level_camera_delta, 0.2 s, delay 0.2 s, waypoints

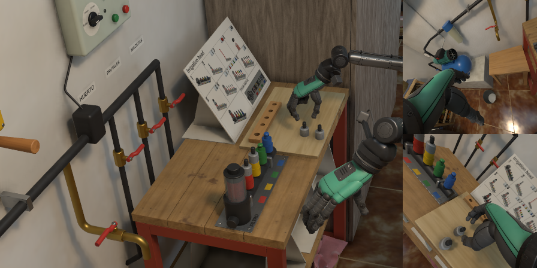R 209 1123 1803, -3 100 0, -100 -3 6, 37, tips 14 20 124, 24 72 125, 6 73 125, -10 40 66, -21 39 60. L 177 895 1040, 0 100 0, 99 0 15, 96, tips 15 12 123, 21 -106 124, 4 -106 125, -13 -107 122, -28 -104 102. Base. Camera 1970, -6 54 84, 99 11 0

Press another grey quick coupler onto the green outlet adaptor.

R500499500500500500501t500500500i500500500m500500500r500500500l500500500 L500500500 B500500500
